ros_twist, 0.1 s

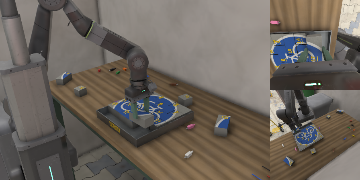R -199 -391 952, 0 0 -100, -14 99 0, 48. Camera -1097 134 1555, 79 -44 -43, -52 -85 -7

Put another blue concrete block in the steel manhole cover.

twist: {linear: {x: -0.002, y: 0.009, z: 0.003}, angular: {x: 0.00, y: 0.00, z: 0.00}}
gripper: {position: 0.038}
